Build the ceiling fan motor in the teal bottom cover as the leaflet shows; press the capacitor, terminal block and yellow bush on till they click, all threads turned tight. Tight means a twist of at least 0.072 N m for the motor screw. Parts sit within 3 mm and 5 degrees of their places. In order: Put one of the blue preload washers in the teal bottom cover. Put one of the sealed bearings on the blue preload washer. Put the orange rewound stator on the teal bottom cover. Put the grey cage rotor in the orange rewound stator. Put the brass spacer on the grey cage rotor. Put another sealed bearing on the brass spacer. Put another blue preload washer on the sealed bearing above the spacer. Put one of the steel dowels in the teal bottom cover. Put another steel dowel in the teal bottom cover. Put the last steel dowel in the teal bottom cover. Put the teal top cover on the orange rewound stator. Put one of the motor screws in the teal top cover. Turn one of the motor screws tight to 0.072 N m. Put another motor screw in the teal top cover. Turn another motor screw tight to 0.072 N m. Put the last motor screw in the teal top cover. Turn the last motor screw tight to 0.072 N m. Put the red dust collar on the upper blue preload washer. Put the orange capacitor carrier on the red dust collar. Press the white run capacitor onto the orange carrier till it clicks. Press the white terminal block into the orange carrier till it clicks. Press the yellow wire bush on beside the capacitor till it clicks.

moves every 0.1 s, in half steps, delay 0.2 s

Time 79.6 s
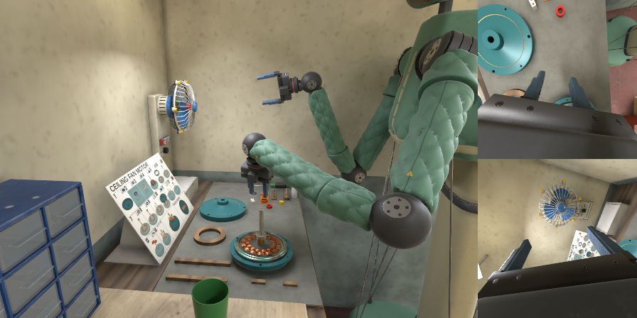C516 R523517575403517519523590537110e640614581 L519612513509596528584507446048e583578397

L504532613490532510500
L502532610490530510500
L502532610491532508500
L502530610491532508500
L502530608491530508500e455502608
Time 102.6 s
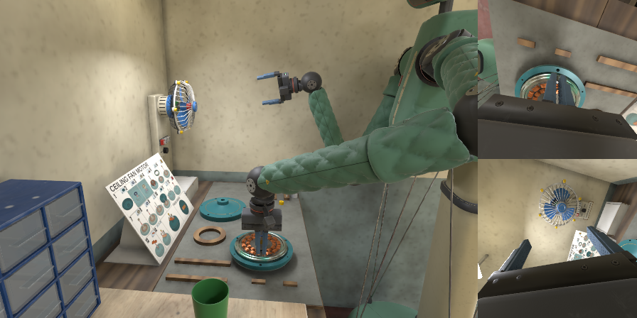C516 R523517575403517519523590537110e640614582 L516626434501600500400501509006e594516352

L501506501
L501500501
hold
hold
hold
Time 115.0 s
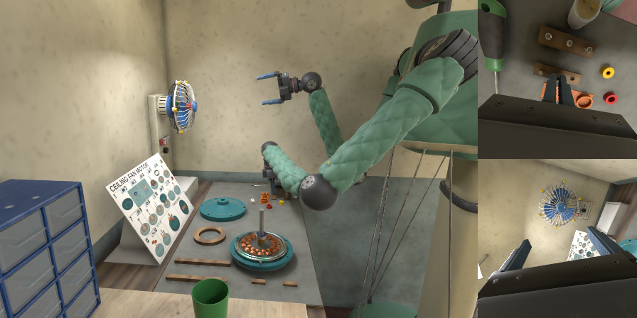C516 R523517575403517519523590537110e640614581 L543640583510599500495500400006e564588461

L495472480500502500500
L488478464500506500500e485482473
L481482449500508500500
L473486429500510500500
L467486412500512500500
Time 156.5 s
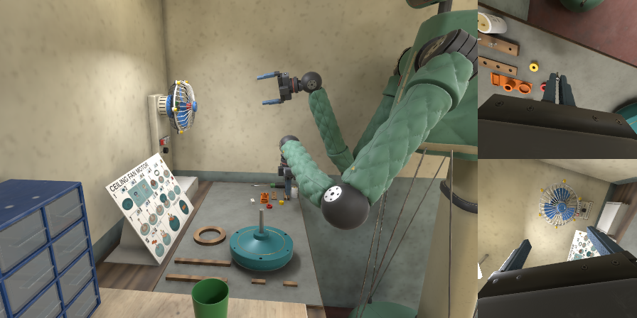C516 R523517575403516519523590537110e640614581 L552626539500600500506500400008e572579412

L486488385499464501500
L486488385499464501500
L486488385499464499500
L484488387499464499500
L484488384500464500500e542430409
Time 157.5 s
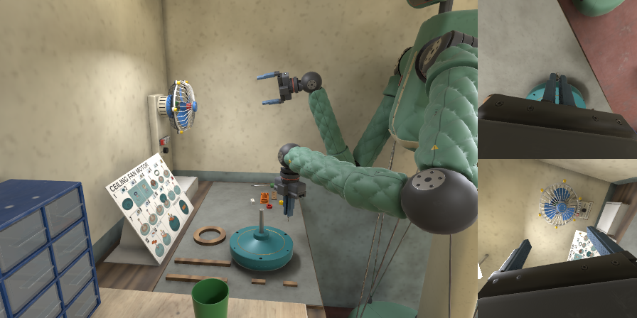C516 R523517575403516519523590537110e641614581 L543621479500600500565500424008e594548363

L486496391499466501500
L488500405500470500500
L490500424500476500500
L494502439500482500500
L498502460500488500500
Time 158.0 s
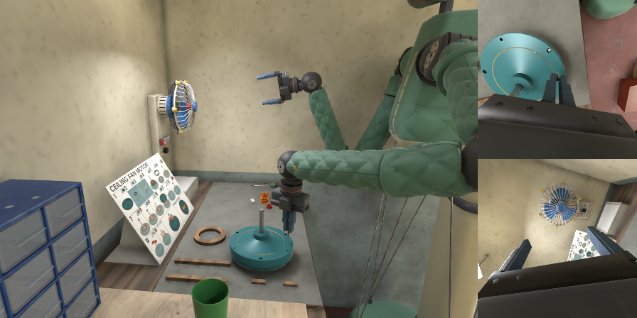C516 R523517575403516519523590537110e641614582 L539621454500600500583500444008e602530351

L499500479500492500500
L500500492
hold
hold
L504496501
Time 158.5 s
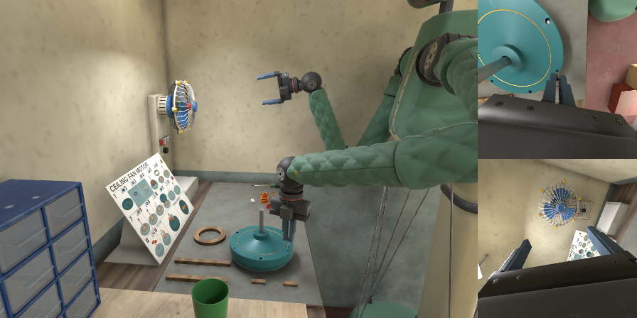C516 R523517575403517519523590537110e641614582 L537622444500600500588500453008e604521348

hold
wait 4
L501498501
hold
L501502501
L501504501
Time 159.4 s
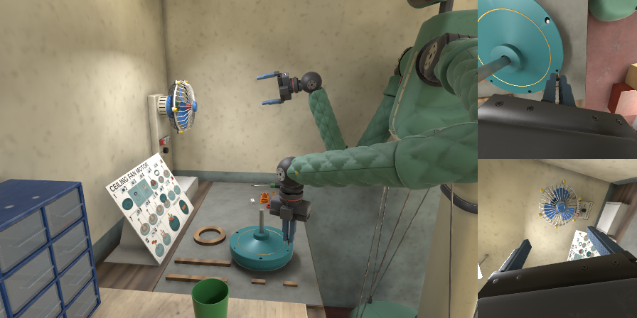C516 R523517575403517519523590537110e641614582 L537622444500600500588500453008e604522348

L503508503
L503510503
L503510503
L501506501
L501502501
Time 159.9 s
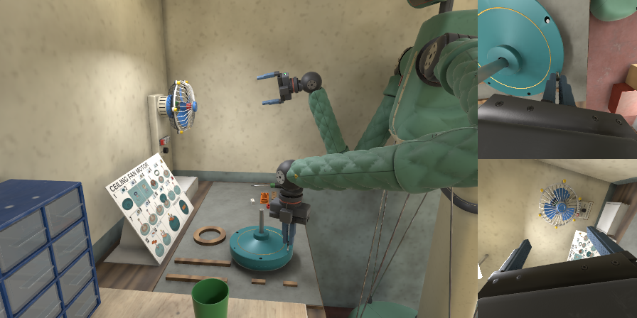C516 R523517575403517519523590537110e641614582 L537625445500600500588500453008e604524348

L503500503
hold
hold
hold
L503502500
L503508500
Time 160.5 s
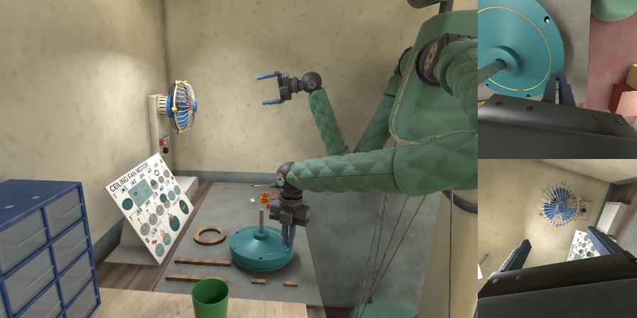C516 R523517575403516519523590537110e641614582 L537626445500600500588500453008e604524349

L501516501
L501518501
L503516500
L503508500
hold
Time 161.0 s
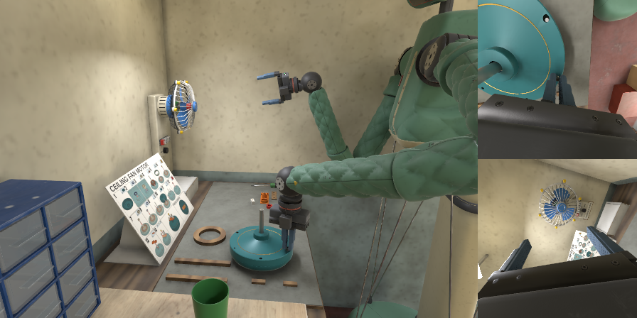C516 R523517575403517519523590537110e641614582 L537630445500600500588500453008e605527349

hold
hold
L501502501500532500500
L501502501499566501500
L501502501499594501500
L501502501500606500500
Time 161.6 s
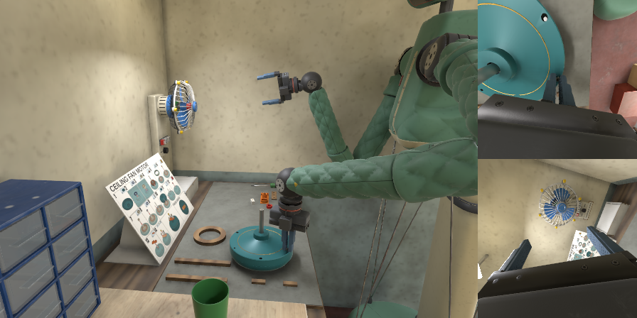C516 R523517575403516519523590537110e641614582 L537630445500600500581500441008e604527349

L501502501500614500500
L501502501500618500500
L501500501500616500500
L503500503500614500500
L503500503501618501500e490496504
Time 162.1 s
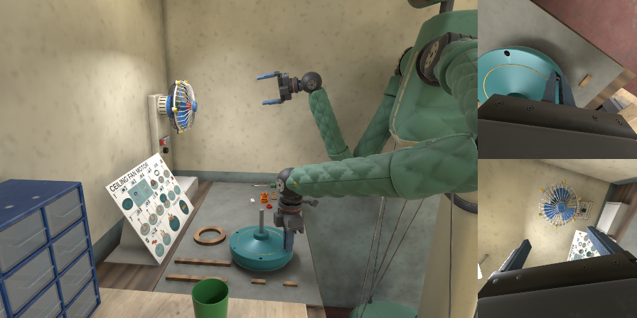C516 R523517575403516519523590537110e641614582 L537630445500600500499500400008e603525349

L503500503501618501500
L503500503501616501500
L503500503500618500500
L503500503500618500500
L503500503501616501500
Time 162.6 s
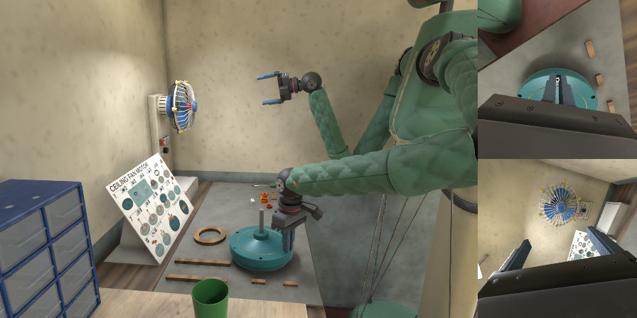C516 R523517575403516519523590537110e641614582 L537630444500600500414500449008e601523350

L503500503501618501500
L503500503500616500500
L503500503500616500500
L503500503501618501500
L503500503501618501500
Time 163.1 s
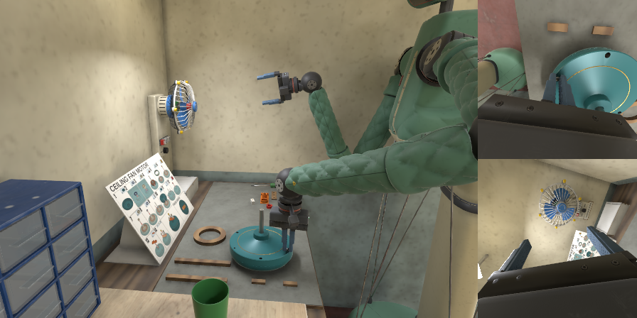C516 R523517575403516519523590537110e641614582 L537630444501600500411501546008e600521350

L503500503500616500500
L503500503500618500500
L503500503501616501500
L503500503501618501500
L503500503500616500500e491498503
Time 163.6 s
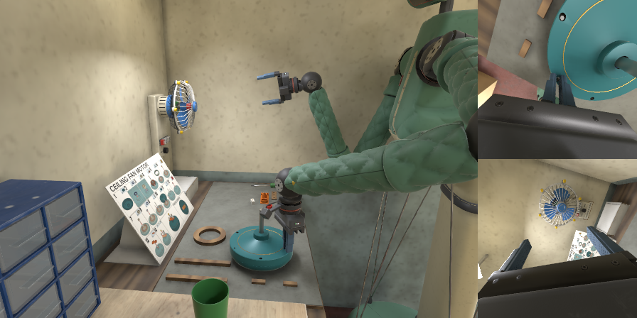C516 R523517575403516519523590537110e641614582 L537630444501600500493500600008e599520350

L503500503500606500500
L503500503500588500500
L503500503500550500500
L503500503500520500500
hold
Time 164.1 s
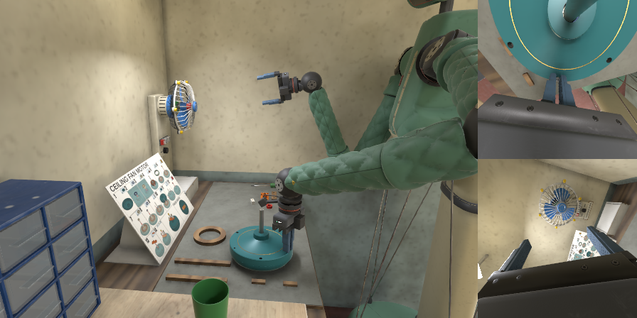C516 R523517575403516519523590537110e641614582 L537630445500600499569500573008e598519350

hold
L503498503501500501510
L503496503501496501505
L503496503500468500500
L503496503500436500500
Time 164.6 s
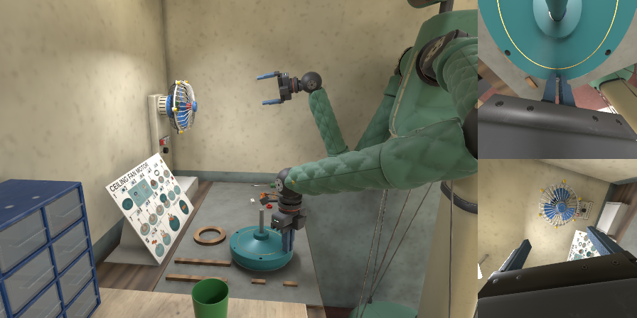C516 R523517575403517519523590537110e641614582 L537630445500600499575500566008e598519350

L503496500500408500500
L504496499500394500500
L503496500500386500500
L504498501500386500500
L503498503500384500500
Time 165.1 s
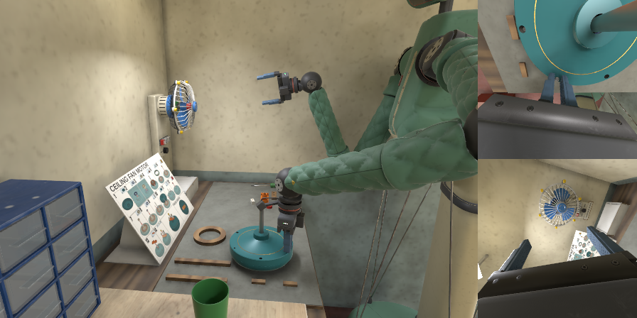C516 R523517575403517519523590537110e641614582 L537630445501600500525500597013e599520350

L501498501500384500500
L501496501500386500500e497506503
L501496501499386501500
L503496503499384501500
L504498501500384500500
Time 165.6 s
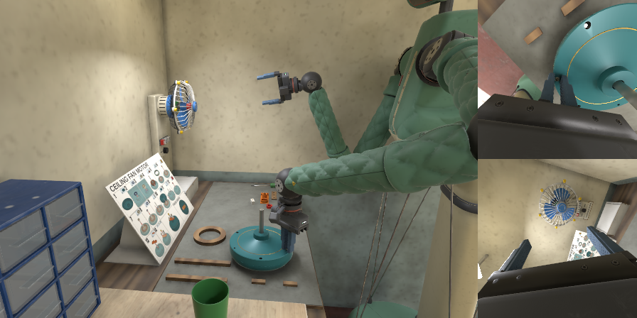C516 R523517575403517519523590537110e641614582 L537630445501600501431500572013e600521350

L503498500500384500500
L503496500500386500500
L501496501500382500500
L501496501500386500500
L501498501500384500500
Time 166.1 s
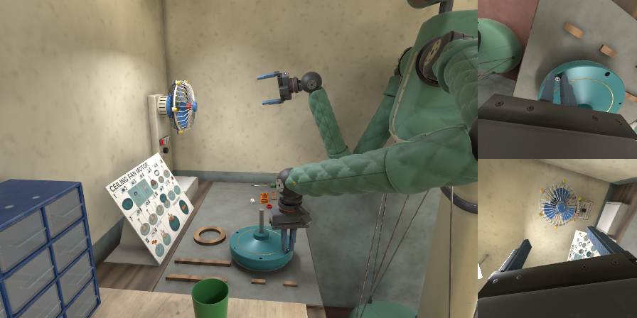C516 R523517575403516519523590537110e640614582 L537630445500600500402500478013e601522350

L504498501500384500500
L504498501500384500500
L503496500500386500500
L501496501500386500500
L501496501500386500500e499510504
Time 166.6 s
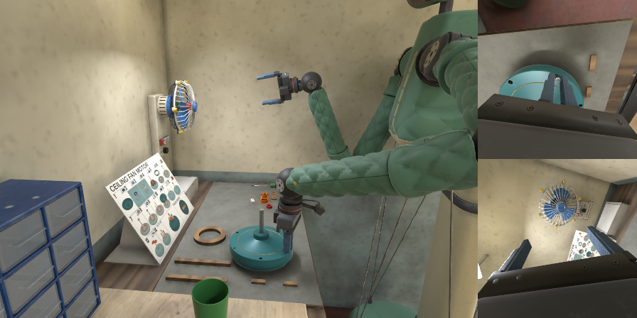C516 R523517575403517519523590537110e640614582 L537630445500600500479500402013e603524349

L501496501500384500500
L503496500500386500500
L504498501500384500500
L504498501500382500500
L501496501500386500500
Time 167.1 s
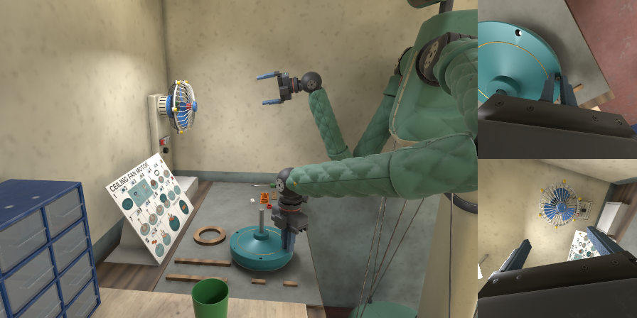C516 R523517575403517519523590537110e641614582 L537630445500600500572500430013e604526349

L503498500500386500500
L501496501500396500500
L504498501500414500500
L503496503500450500500
L504498501500480500500
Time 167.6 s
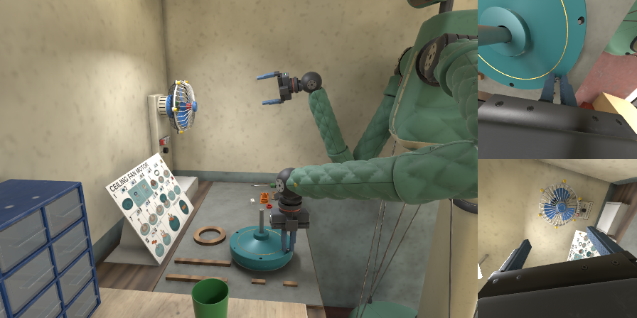C516 R523517575403517519523590537110e641614582 L537630445500600500599500511013e605529349

hold
hold
L501496501499500501487
hold
hold
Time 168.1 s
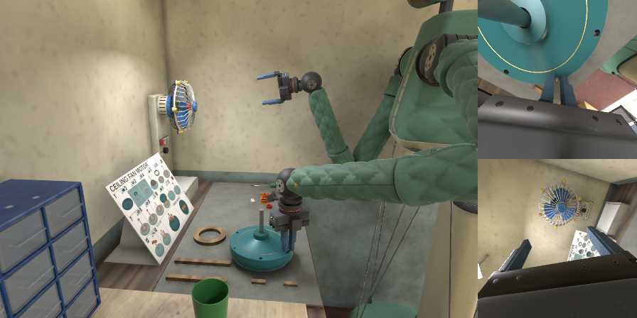C516 R523517575403517519523590537110e641614582 L537630445500600500594500534013e606530350

hold
L503496500500506500500
L503496500500532500500
L503496500500564500500
L503496500500590500500
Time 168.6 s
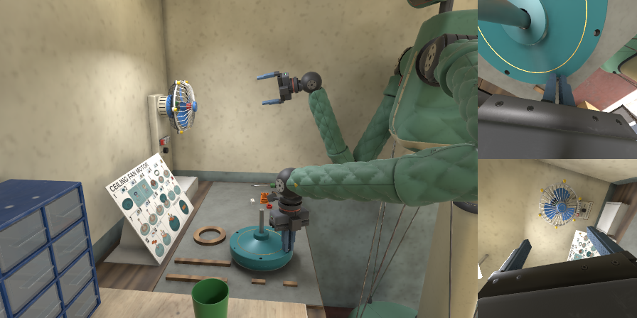C516 R523517575403517519523590537110e641614582 L537630445500600500595500530008e606530350

L503496500500608500500
L501496501500616500500
L501496501500616500500
L501496501499616501500
L501496501499614501500
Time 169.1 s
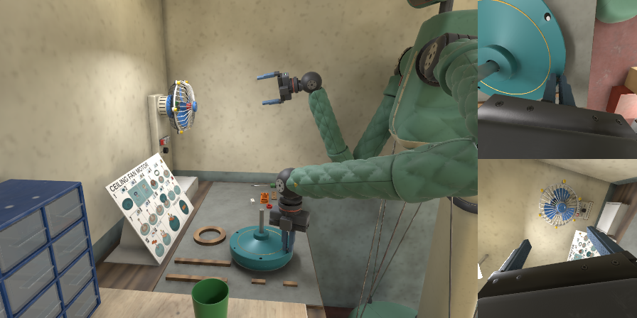C516 R523517575403516519523590537110e641614582 L537630445500600500578500438008e604527349

L501496501500618500500
L501496501500616500500e486488503
L501496501500618500500
L501496501500616500500
L501496501501614501500
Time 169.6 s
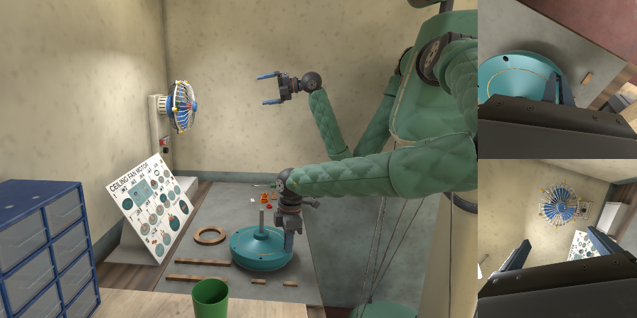C516 R523517575403516519523590537110e641614582 L537630445500600500487500401008e602524350

L501496501501618501500
L503496503501616501500
L503496503500618500500
L501496504500616500500
L503494503501616501500
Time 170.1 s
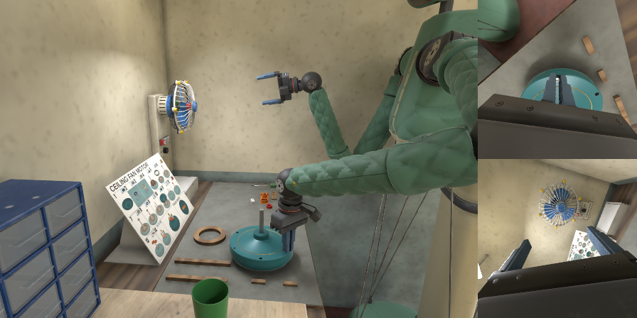C516 R523517575403517519523590537110e641614582 L537630444500600500409501459008e601522350

L503494503501616501500
L503494503501614501500
L503494503500618500500
L503494503500618500500
L503494503501616501500
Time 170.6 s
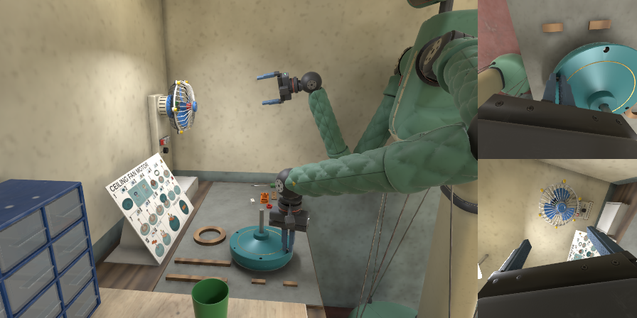C516 R523517575403517519523590537110e641614582 L537630444501600500418500557008e600521350

L503494503501618501500
L503494503500614500500
L503494503500616500500
L503494503500616500500
L503494503501614501500
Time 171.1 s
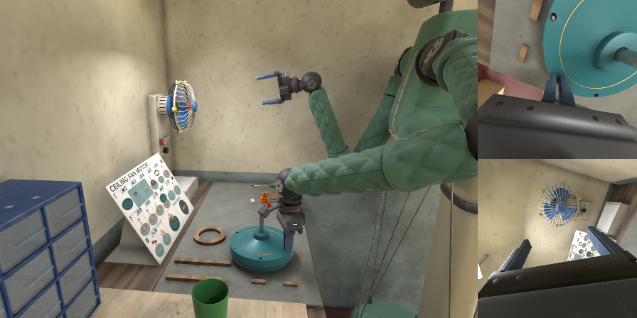C516 R523517575403516519523590537110e641614582 L537630445501600500496500600008e599520350

L504494501501602501500
L504494501500586500500
L504494501500550500500
hold
hold
